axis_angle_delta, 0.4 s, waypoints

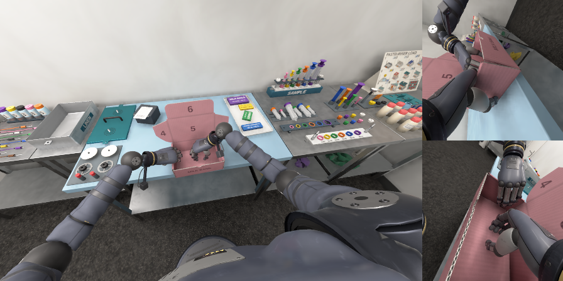R 517 -107 877, 2 1 -100, 33 94 1, 25, tips 14 28 123, 20 68 125, 4 69 125, -13 70 122, -28 72 110. L 550 22 884, 49 -20 -85, 17 98 -13, 5, tips 14 -37 123, 21 -57 124, 4 -58 123, -12 -58 120, -27 -60 109. Base. Head -19 50. Camera 118 -24 1492, 61 -21 -76, -33 -94 0

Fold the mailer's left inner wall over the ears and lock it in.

right position: -0.1 -0.2 -1.1; rotation: -0.55 0.63 0.54 0.6; gripper: 3.1; thumb: 0.1 -0.3 0.1; index: 0.0 0.2 0.0; middle: 0.0 0.1 0.0; little: 0.0 0.0 0.0
left position: 0.2 -0.1 -2.3; rotation: 0.96 0.12 0.24 0.3; gripper: 0.0; thumb: 0.2 -1.0 -0.3; index: 0.0 0.2 -0.1; ring: 0.0 -0.1 0.1; little: 0.0 0.0 -0.1
base: 0.0 0.0 0.0
head: 0.1 0.0
